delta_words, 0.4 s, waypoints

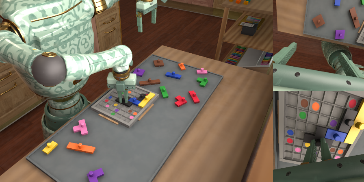R -75 649 765, 0 100 0, 99 0 -12, 12. L 37 469 1109, 0 100 0, -57 0 -82, 110. Base. Camera 1491, -2 62 78, 100 3 0

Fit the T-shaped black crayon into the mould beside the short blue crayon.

R left 1 down 1 open 15 L right 0 B500500500
